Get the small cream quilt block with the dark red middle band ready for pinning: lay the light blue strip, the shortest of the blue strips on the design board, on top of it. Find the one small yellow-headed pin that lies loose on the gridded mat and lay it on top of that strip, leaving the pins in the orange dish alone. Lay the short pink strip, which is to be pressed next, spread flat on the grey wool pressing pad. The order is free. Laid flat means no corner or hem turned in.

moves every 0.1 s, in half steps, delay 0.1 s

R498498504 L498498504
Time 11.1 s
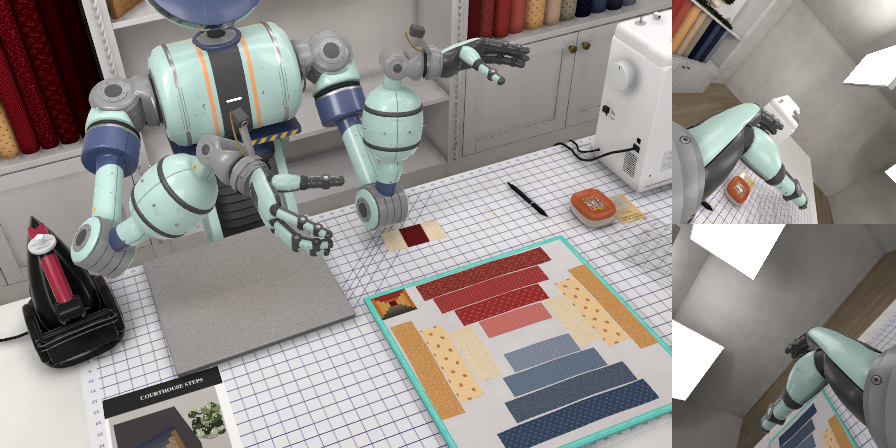C540 R488680470598511484482511402096t515488623i521606624m504606625r487607622e382724512 L575684575583514446446501416096t515512623i521394624m504394625r487393622e510758573

Lm500502500
Li498500500m500519499r500511501
L500498503i496500500m500544485r500542494
Li495500500m502556462r502564467
Li496500500m502543456r503553448
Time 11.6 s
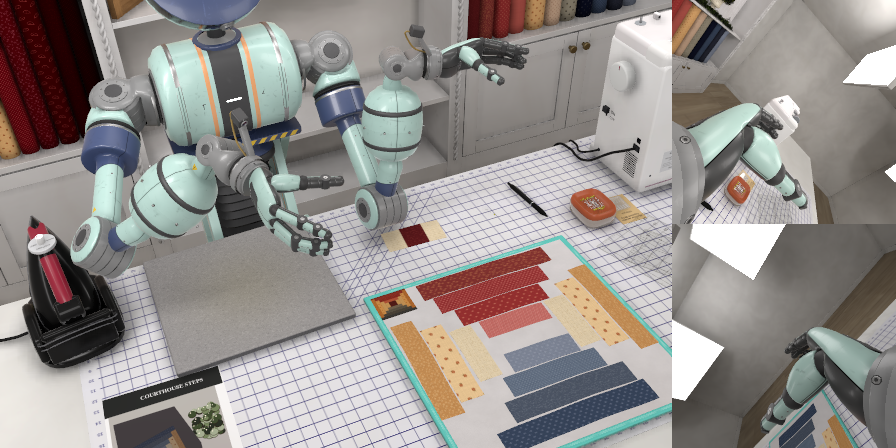C540 R488680470598511484482511402096t515488623i521606624m504606625r487607622e382724512 L575684575583514446446501416093t515512623i519394624m504414623r487408622e510758573

Lm502519467r503526454
Lm501505486r501503475
Lm500502493r500500492
Li500503501m500500495r500500496
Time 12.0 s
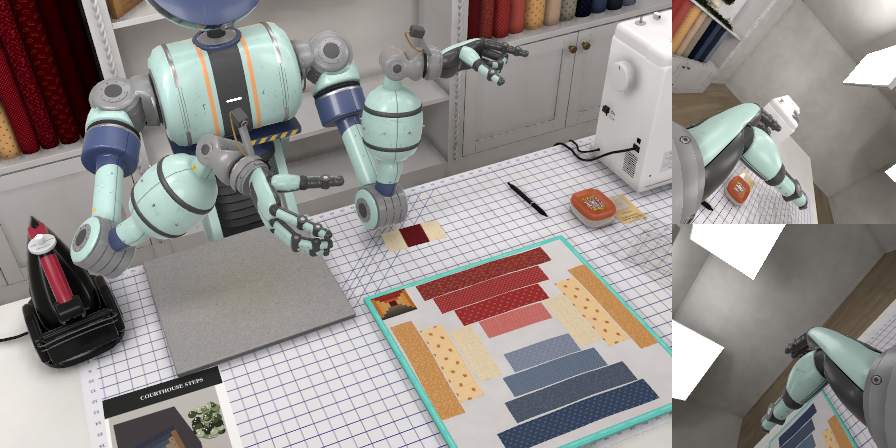C540 R488680470598511484482511402096t515488623i521606624m504606625r487607622e382724512 L575684575583514446446501416072t515512623i516395624m506456580r490460572e509758573

L503490490504502495500t500497501i500508502r500500498e515512516
L509480466510506490500t500493501i500512501e546514535
L515470444516510485500t500490501i500512500e576510551
L519464428521514482500t500489501i500511500e570500547
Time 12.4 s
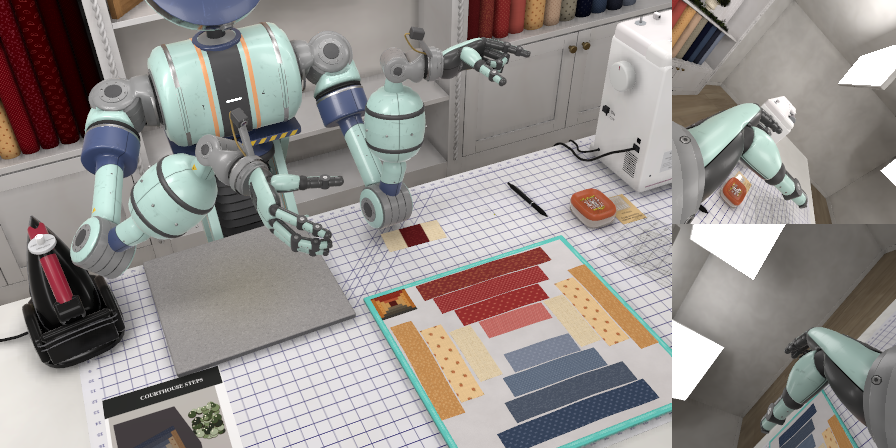C540 R488680470598511484482511402096t515488623i521606624m504606625r487607622e382724512 L575682571583512445444506417065t515510624i515403626m506456574r490460566e514759576

L519464423524516479500t500489500i500510500e547496530
L517462420524516479500t500489500i500511500e531492514
L514460419523516478500t500489500i500511500e526488508
L517460420523516478500t500489500i500511500e526482505
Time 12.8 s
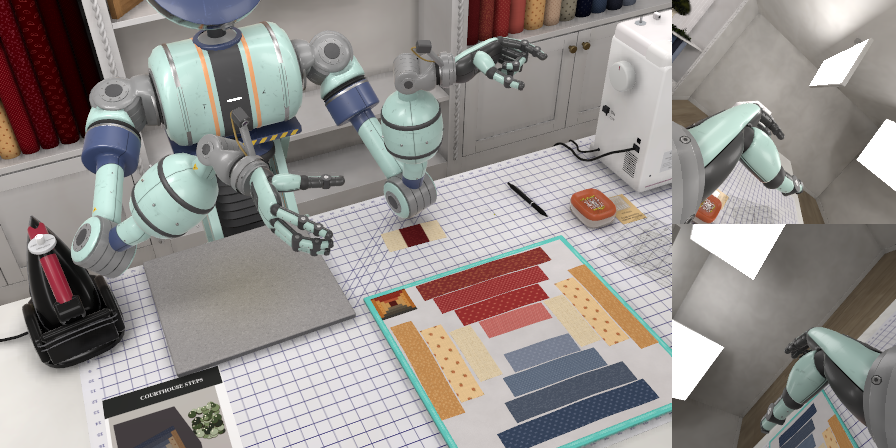C540 R488680470598511484482511402096t515488623i521606624m504606625r487607622e382724512 L579675555579511439439527426045t515496625i516416625m506456574r490460566e526758582

L518462421523516478500t500489500i500505500e527480502
L518460421525514476500t500490500i500505500e530474500
L518460421525514476500t500499500i500504500e532470499
L517458420523516478500t501487497i502518496m500500498r500500498e530466497
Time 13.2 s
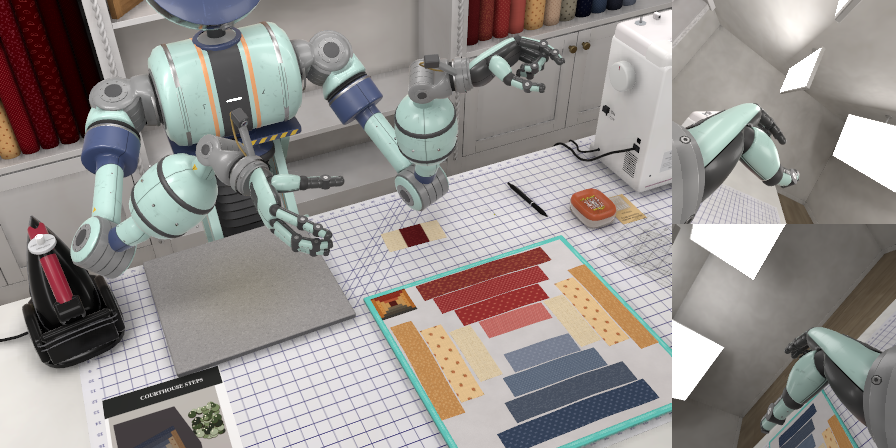C540 R488680470598511484482511402096t515488623i521606624m504606625r487607622e382724512 L583667537574510434438549439027t515483625i516426625m506456574r490460566e533753583

L516462428520516480500t500500499i499501500m500500501r500500499
L512468443517512482500t500497500m500500501r500501500
L506478465510508487500r500500501
L502488486
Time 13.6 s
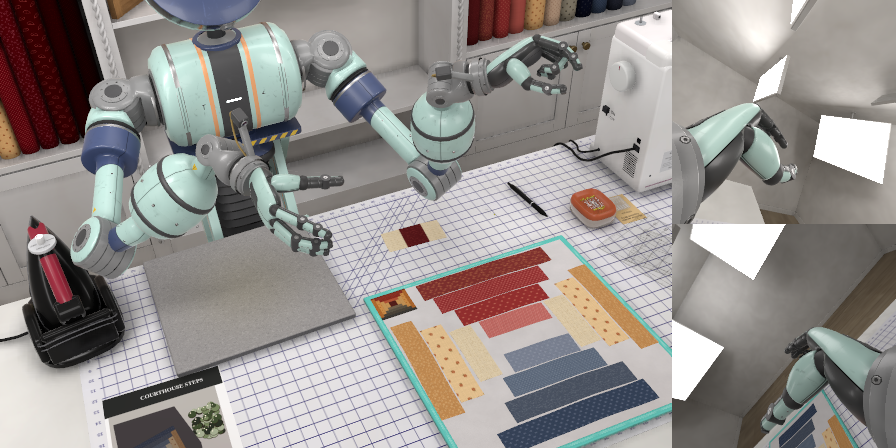C540 R488680470598511484482511402096t515488623i521606624m504606625r487607622e382724512 L586660521569510428441566453020t515478623i516432625m506456574r490460565e539746583

Li500499500
hold
hold
hold
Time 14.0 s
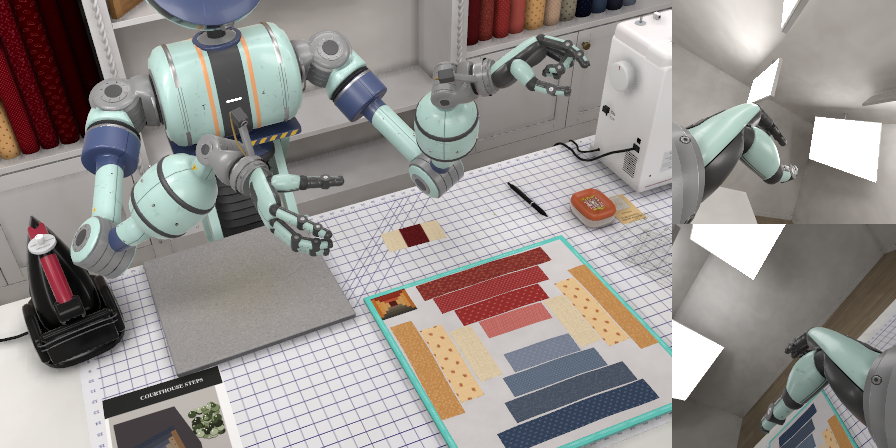C540 R488680470598511484482511402096t515488623i521606624m504606625r487607622e382724512 L586659519568510427443569455021t515478624i515428625m506456574r490460566e540745582

L499498506
L498496507
hold
L498496507
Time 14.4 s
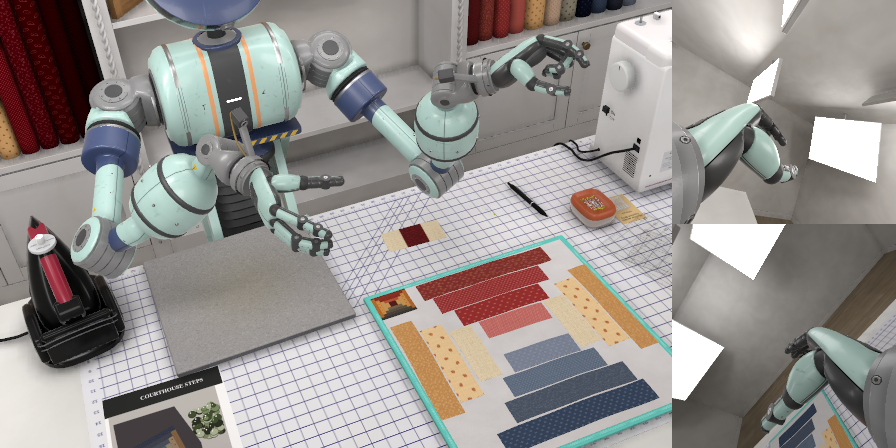C540 R488680470598511484482511402096t515488623i521606624m504606625r487607622e382724512 L586659519568510427442569455021t515478624i515428625m506456574r490460566e540745583

hold
hold
hold
L500494503503498498500
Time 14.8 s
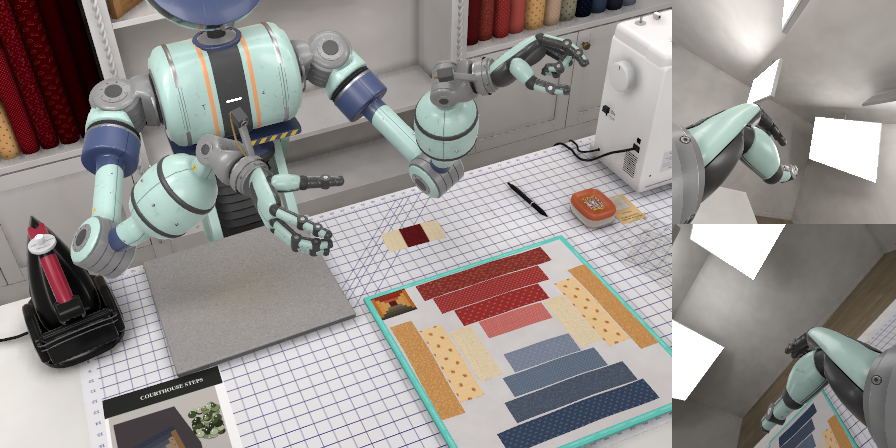C540 R488680470598511484482511402096t515488623i521606624m504606625r487607622e382724512 L586659519568510427442569455021t515478624i515428625m506456574r490460566e540745582

L497486502509494488500
L491474502516490475500
L486464498524484462500e515488506
L480454493534476449500e515484506
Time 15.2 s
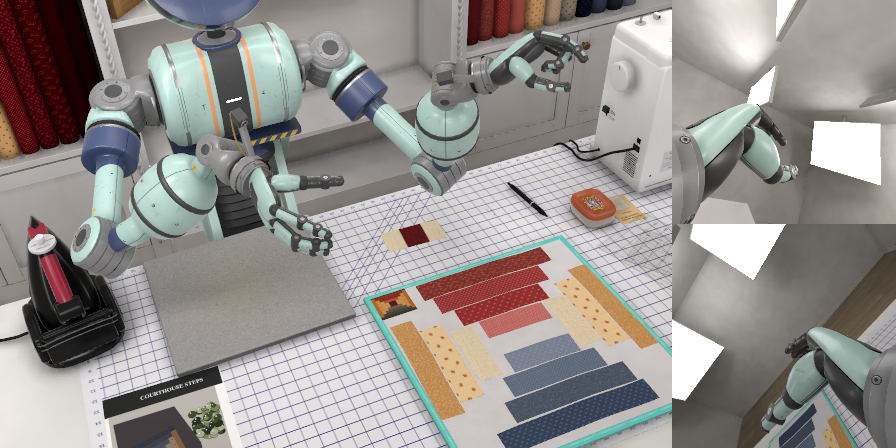C540 R488680470598511484482511402096t515488623i521606624m504606625r487607622e382724512 L586657519571509430448574457021t515478624i515428625m506456574r490460566e542744584

L470448487542468436500e520480510
L460446480551460424500e528474517
L451454472556452415500e531474522
L442464463562444406500e532470523
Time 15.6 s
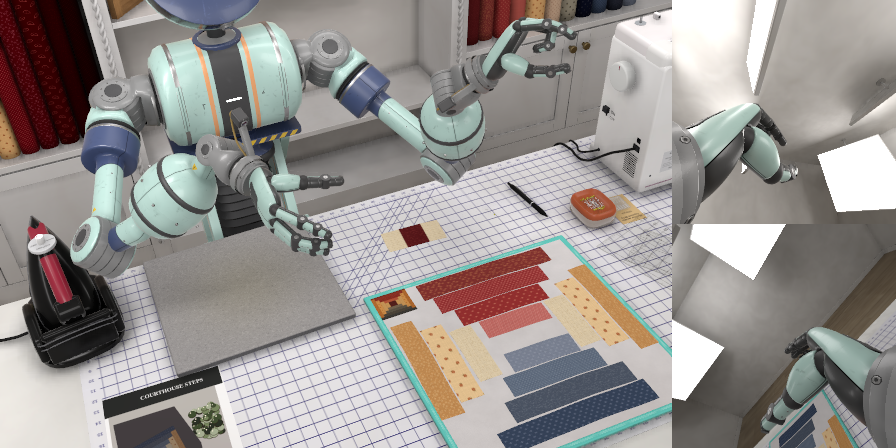C540 R488680470598511484482511402096t515488623i521606624m504606625r487607622e382724512 L580646516586491449497598478021t515478624i515428625m506456574r490460566e547740587

L438482451567438397500e533468528
L437504440573432390500e534466532
L444534429573428385500e534464535
L456566425573426380500
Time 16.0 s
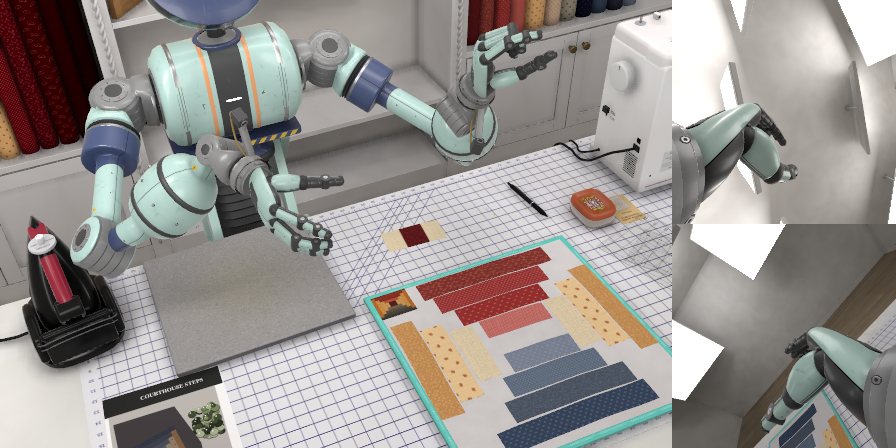C540 R488680470598511484482511402096t515488623i521606624m504606625r487607622e382724512 L568640507580446474561571536021t515478624i515428625m506456574r490460566e556733595

L475598426575426376500
L499626433575430376500
L528648447574434379500
L555660466573440385500
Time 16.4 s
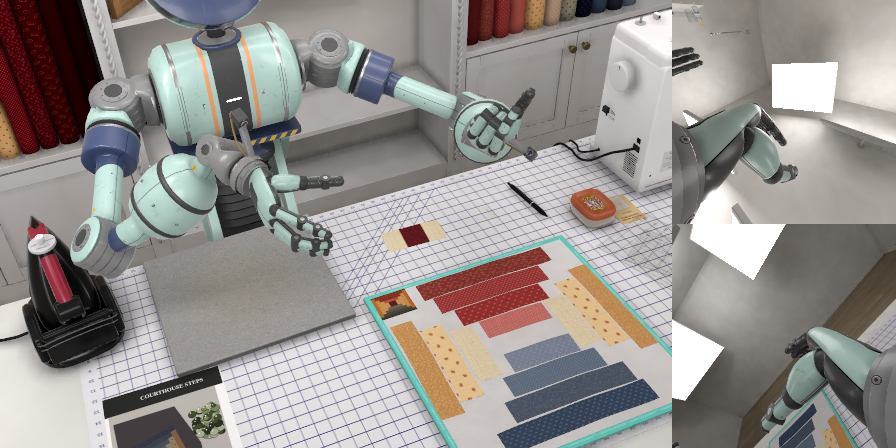C540 R488680470598511484482511402096t515488623i521606624m504606625r487607622e382724512 L561658490526410464550481585021t515478624i515428625m506456574r490460566e563726607

L576664488572448393500
L593656510568454401500
R498498504 L600644527564460412500
L599624538559468426500
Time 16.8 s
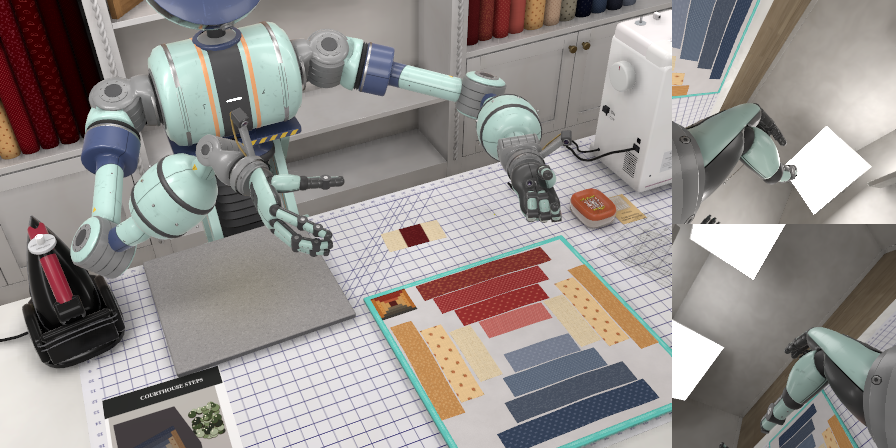C540 R488680470598511484482511402096t515488623i521606624m504606625r487607622e382724512 L573689483486431429486430570021t515478624i515428625m506456574r490460566e568721618

L592602546553474440500
L576578545542480453500e503484500
L555554536530486467500e500492490
L531530524518492481500e498498481
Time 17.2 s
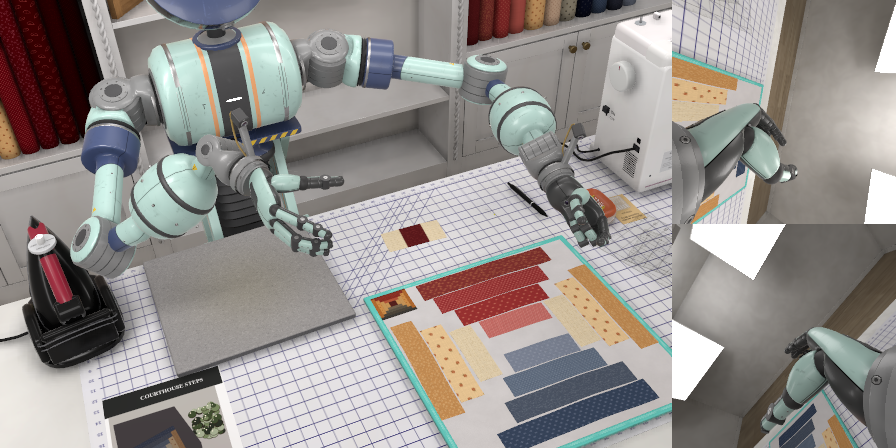C540 R488680470598511484482511402096t515488623i521606624m504606625r487607622e382724512 L596718491480478405434431530021t515478624i515428625m506456574r490460566e570716626

L510512513
L499502506502498499500
hold
hold
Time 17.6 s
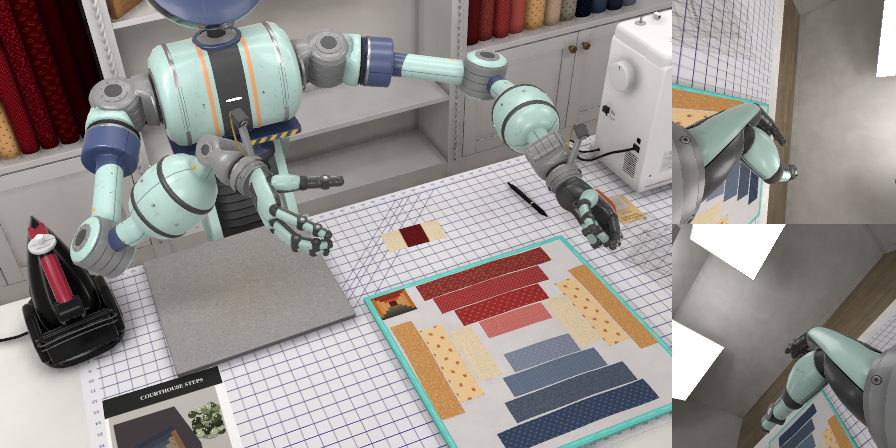C540 R488680470598511484482511402096t515488623i521606624m504606625r487607622e382724512 L601722493482488402427435522021t515478624i515428625m506456574r490460566e570715627

hold
hold
hold
L494500502
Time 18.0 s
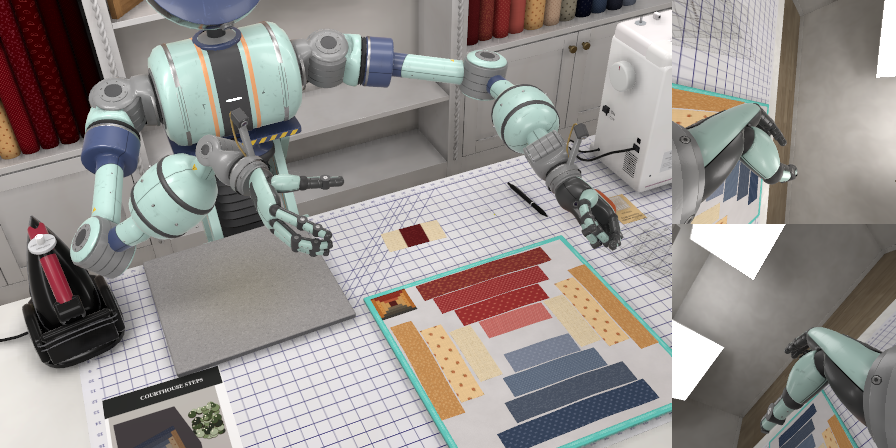C540 R488680470598511484482511402096t515488623i521606624m504606625r487607622e382724512 L601722493482488402427435521021t515478624i515428625m506456574r490460566e570715627

hold
hold
hold
L490506507508500497500
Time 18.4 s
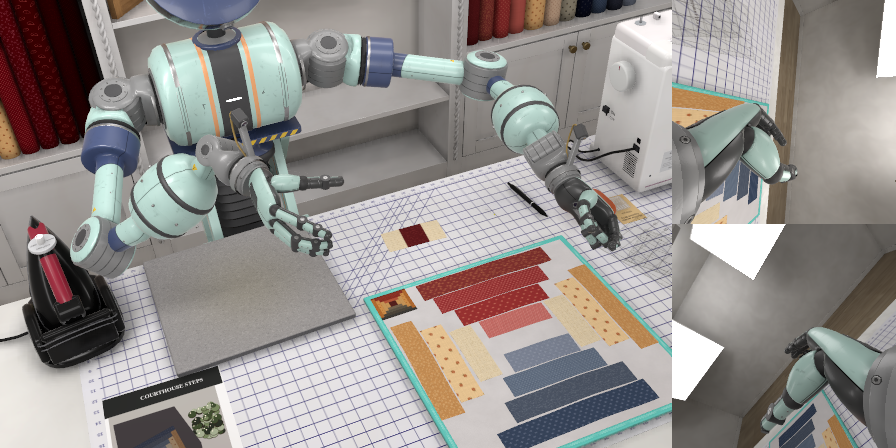C540 R488680470598511484482511402096t515488623i521606624m504606625r487607622e382724512 L601722493482488402427435522021t515478624i515428625m506456574r490460566e570715627

L484516512518502494500
L478522514527502490500
L475526514532504486500
L472530513535504486500
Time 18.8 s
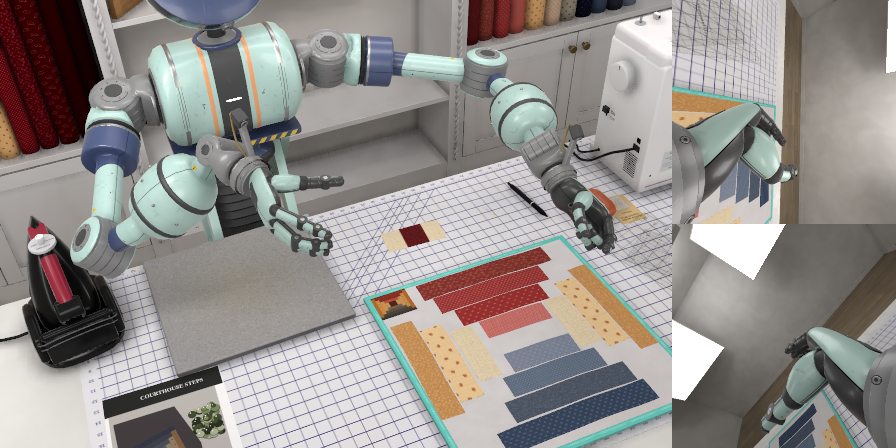C540 R488680470598511484482511402096t515488623i521606624m504606625r487607622e382724512 L599726494481499402424436515021t515478624i515428625m506456574r490460566e570714628

L474528512535504486500
L474530512535504486500
L474530512535502486500
L474528512534502489500
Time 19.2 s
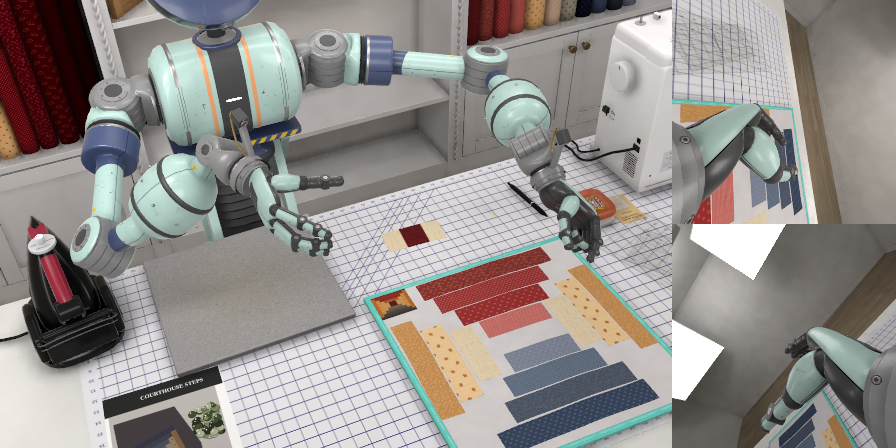C540 R488680470598511484482511402096t515488623i521606624m504606625r487607622e382724512 L593733497480526405418442502021t515478624i515428625m506456574r490460566e570712626

L473528510536504488500
L474528509535504486500
L474528509535504486500
L476526508535504486500
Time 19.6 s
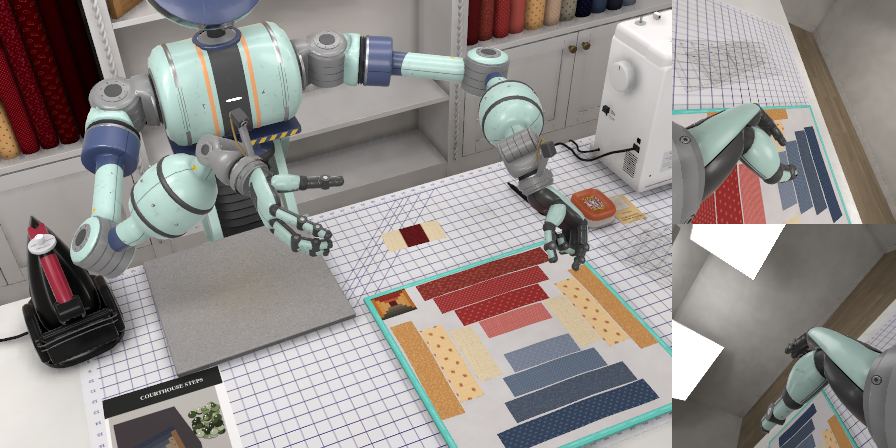C540 R488680470598511484482511402096t515488623i521606624m504606625r487607622e382724512 L589741499482550416413451490021t515478624i515428625m506456574r490460566e570711622

L477526510535504486500
L476526508535502486500
L476526508535502486500
L478526507533504488500
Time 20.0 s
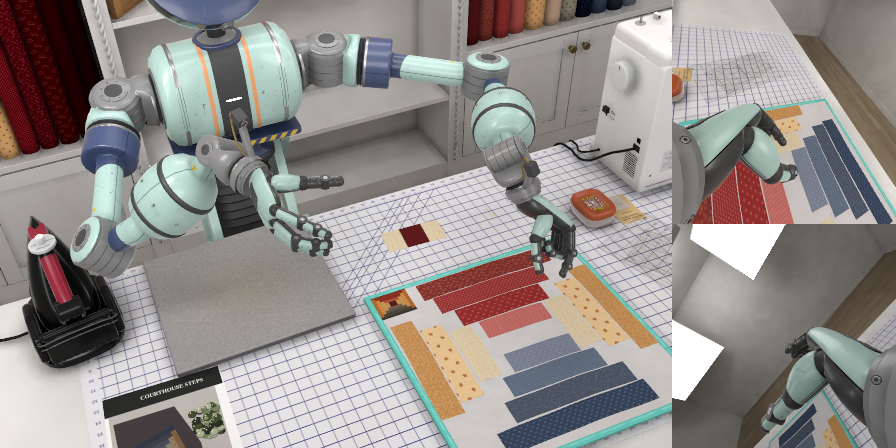C540 R488680470598511484482511402096t515488623i521606624m504606625r487607622e382724512 L584748501486571431409464481021t515478624i515428625m506456574r490460566e569710614

L479530506534504489500
L479534506536502488500
L479536506535502486500
L479540506535504486500
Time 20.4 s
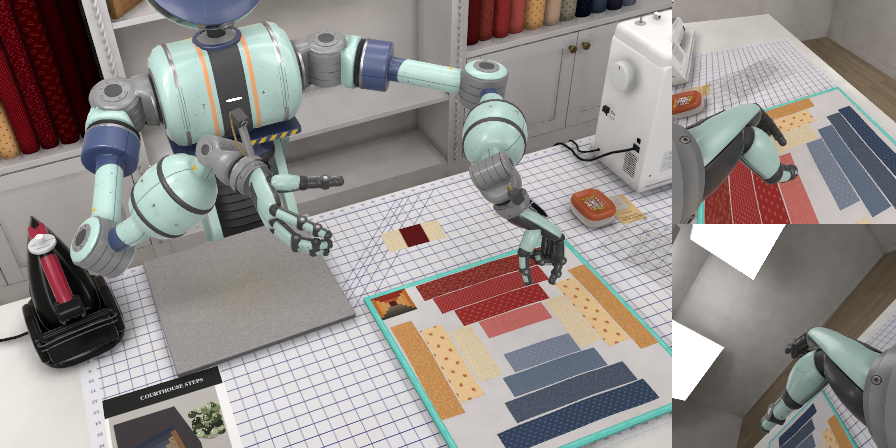C540 R488680470598511484482511402096t515488623i521606624m504606625r487607622e382724512 L580755502492587452405478476021t515478624i515428625m506456574r490460566e566709605

L479542506535504486500
L482538506530502487500
L484534505526502491500
L488526504520502493500
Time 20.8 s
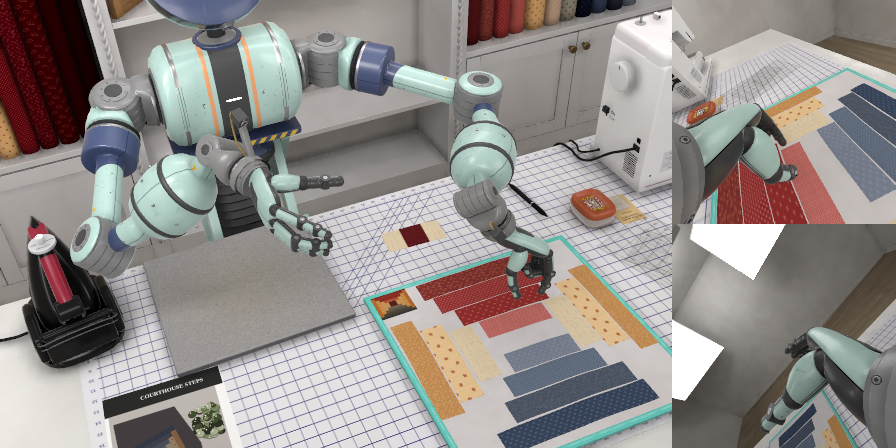C540 R488680470598511484482511402096t515488623i521606624m504606625r487607622e382724512 L577764504500597474404494474021t515478624i515428625m506456574r490460566e561711595

L491520504514502495500
L495510506
L496502505502500499500
hold
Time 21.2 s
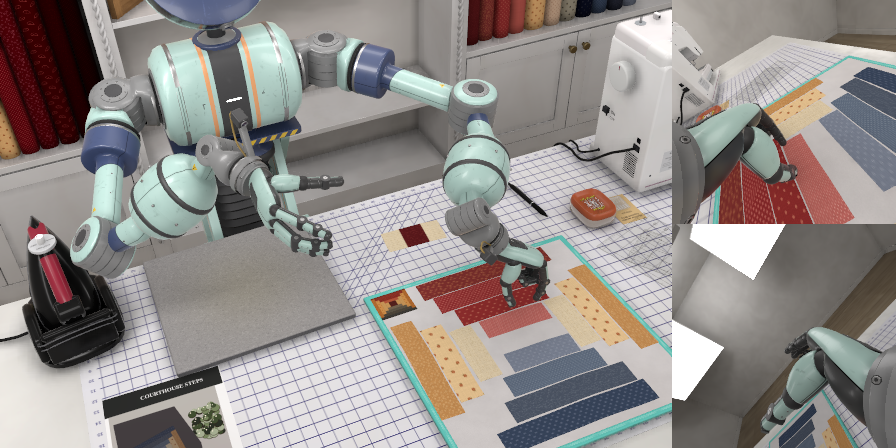C540 R488680470598511484482511402096t515488623i521606624m504606625r487607622e382724512 L575768504504599485403500475021t515478624i515428625m506456574r490460566e559712590

hold
hold
hold
L500500503
hold
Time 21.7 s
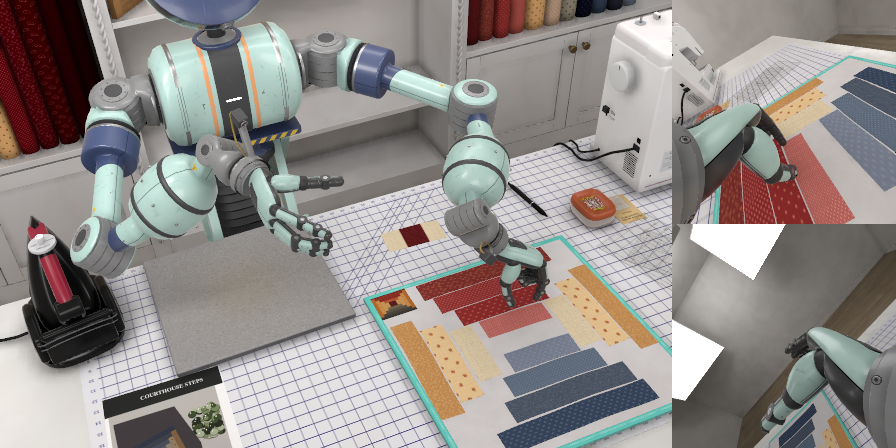C540 R488680470598511484482511402096t515488623i521606624m504606625r487607622e382724512 L575768505504599485403500475021t515478624i515428625m506456574r490460566e559712590

hold
hold
L500498500
L502500499500496500500
L504502495500494500500
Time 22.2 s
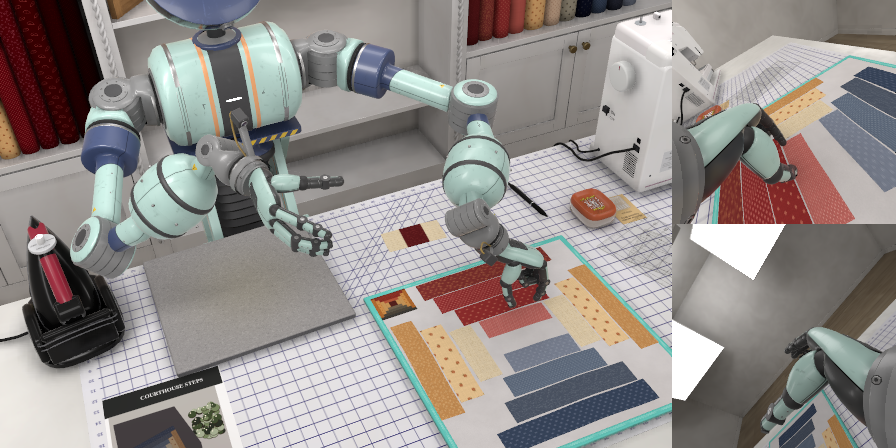C540 R488680470598511484482511402096t515488623i521606624m504606625r487607622e382724512 L576769504504599485403500475021t515478624i515428625m506456574r490460566e558712590

L504504495500494500500
L502504493500494500500
L504502495500494500500
L504502495500494500500
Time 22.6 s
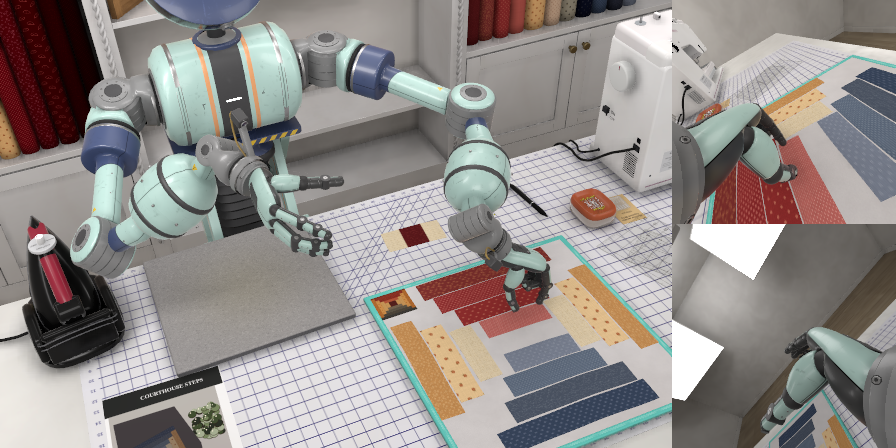C540 R488680470598511484482511402096t515488623i521606624m504606625r487607622e382724512 L577770502505599485404500471021t515478624i515428625m506456574r490460566e557712587

L502502496500496500500
L500506500
L500508503
L498510504
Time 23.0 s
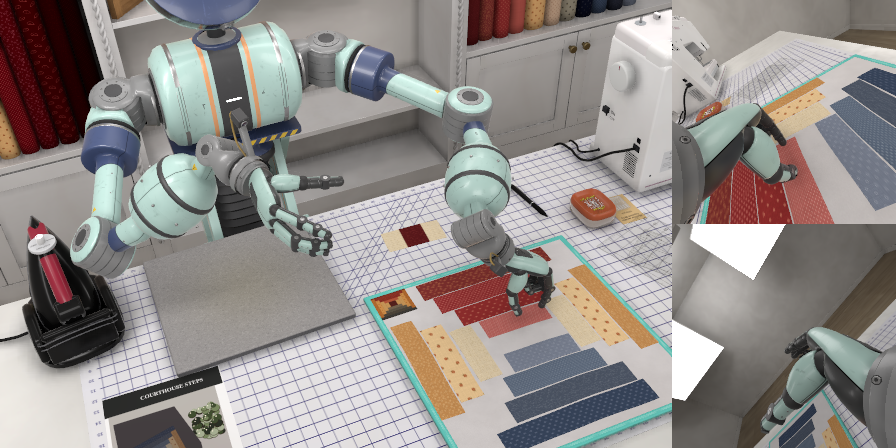C540 R488680470598511484482511402096t515488623i521606624m504606625r487607622e382724512 L578770501505599485405500468021t515478624i515428625m506456574r490460566e555713585

L498510504
L498510504
L498510504
L497510502
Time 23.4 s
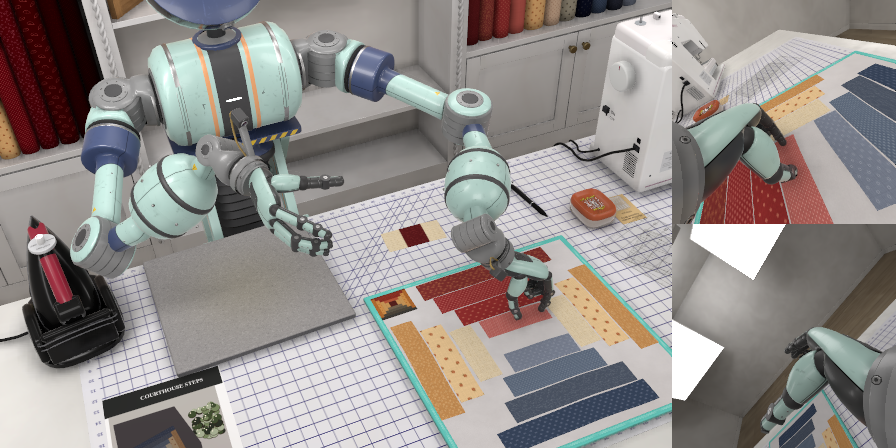C540 R488680470598511484482511402096t515488623i521606624m504606625r487607622e382724512 L578773501505599485405500468021t515478624i515428625m506456574r490460566e555714585

L498498504
hold
hold
hold
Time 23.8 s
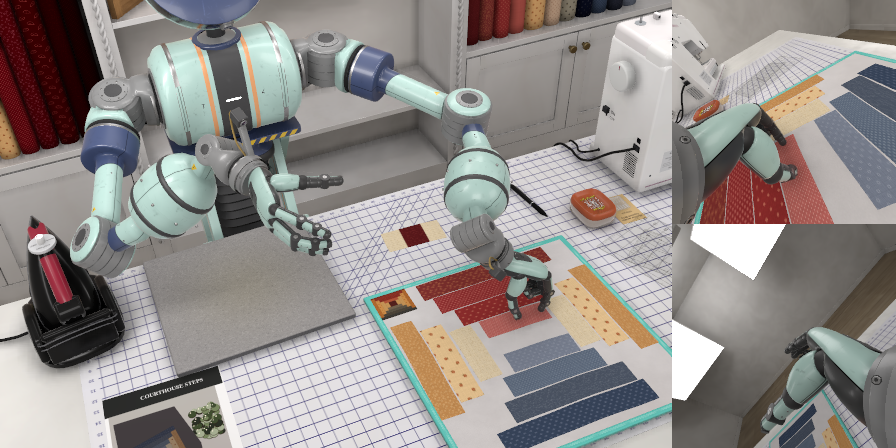C540 R488680470598511484482511402096t515488623i521606624m504606625r487607622e382724512 L578773501505599485405500468021t515478624i515428625m506456574r490460566e555714585

R496498505
hold
L497500502500498500500
L497504502498498501500
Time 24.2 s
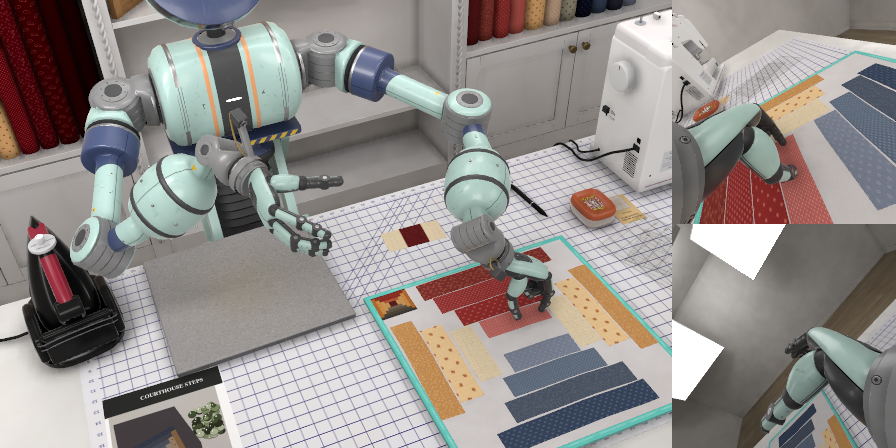C540 R488680470598511484482511402096t515488623i521606624m504606625r487607622e381724512 L578773501505599485405500468021t515478624i515428625m506456574r490460566e555714585

R500498503 L496506501t500497500i500503500
L494506502t500496500i500505500
L493506500t500496500
L493506500t500496500i500501500
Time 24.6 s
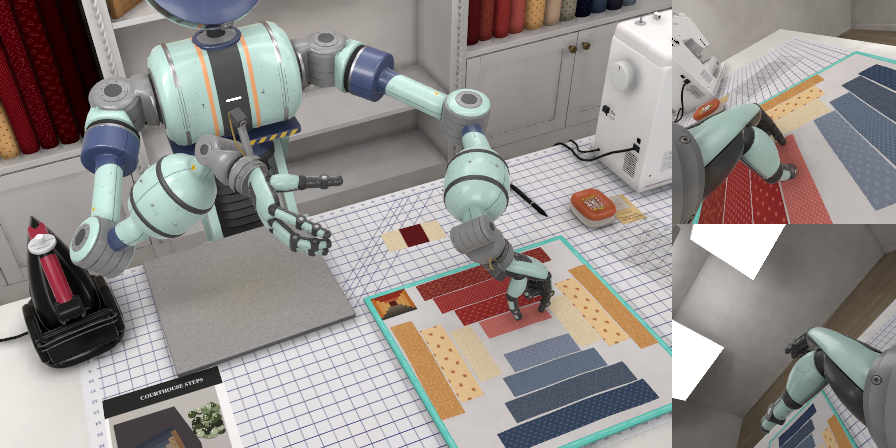C540 R488680470598511484482511402096t515488623i521606624m504606625r487607622e382724512 L577773501506599485406500467019t515476624i515427626m506456574r490460566e554714584

L490506500t500496500
L490506500
L490506500t499497500
L491506502t499497500i500503499
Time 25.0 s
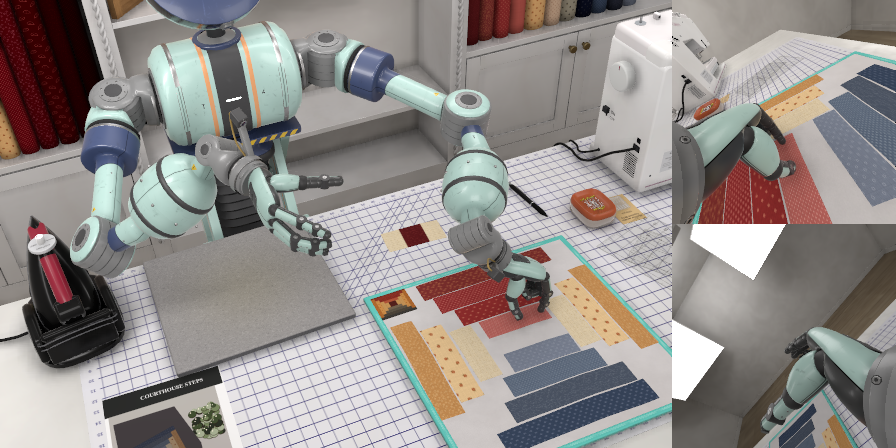C540 R488680470598511484482511402096t515488623i521606624m504606625r487607622e382724512 L577773500506599485406501467016t515471624i515424626m506456574r490460566e554714584

L491506502t500497500
L490506500t500497500i500502499
L491504502t500497500
L491504502i501500500
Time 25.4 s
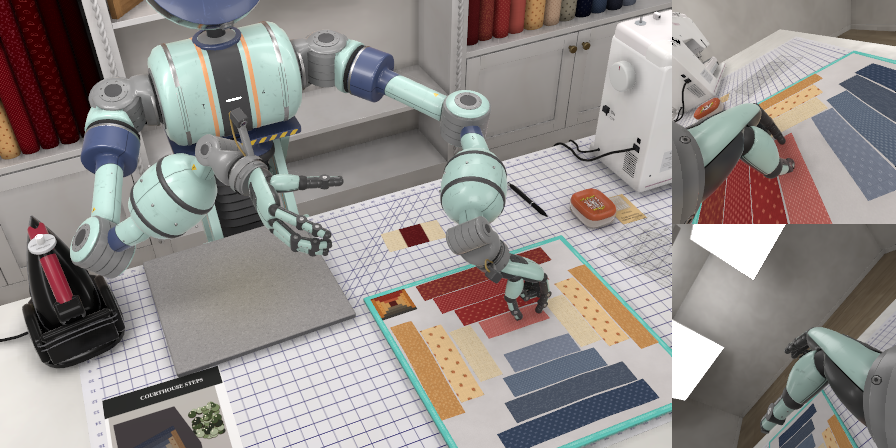C540 R488680470598511484482511402096t515488623i521606624m504606625r487607622e382724512 L575773500506599485406500467012t515467624i515425625m506456574r490460566e554714583

L491504502t500498500i501500500
L491504502
L491504502t500498500i500499500
L490502500
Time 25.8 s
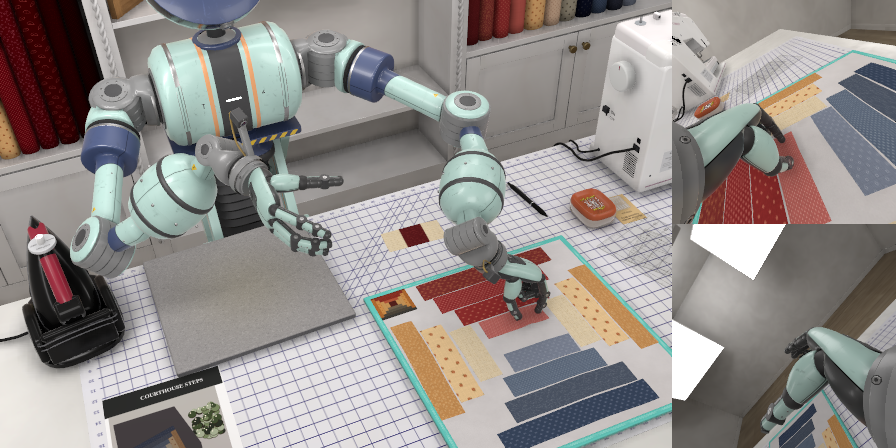C540 R488680470598511484482511402096t515488623i521606624m504606625r487607622e382724512 L574773500506599485406500467010t515464624i515422625m506456574r490460566e553714583

hold
Lt500499500i500501500
Li500501500
hold
hold
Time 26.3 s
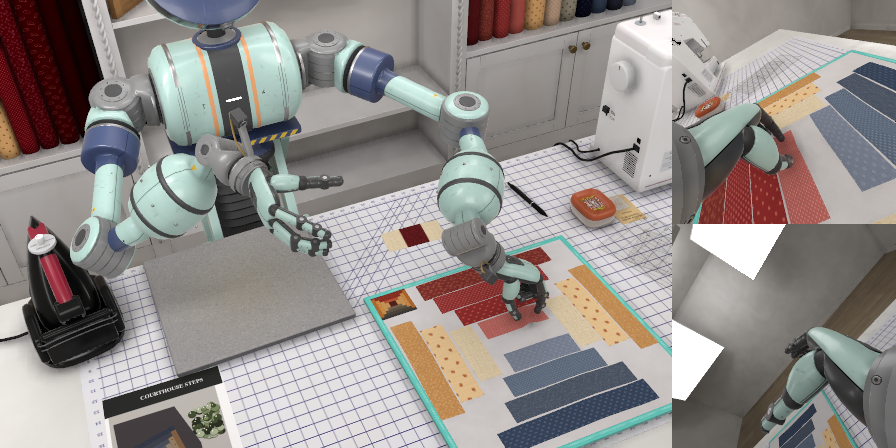C540 R488680470598511484482511402096t515488623i521606624m504606625r487607622e382724512 L574773499506599485406500467010t515462624i515419625m506456574r490460566e553714583

Lt500499500
Li500501500
L497500502t500503500
Lt500498499i500507500m500500499r500500499
Lt501492497i501512499m500500497r500500497
Lt501488496i501516499
Lm500500497r500500497
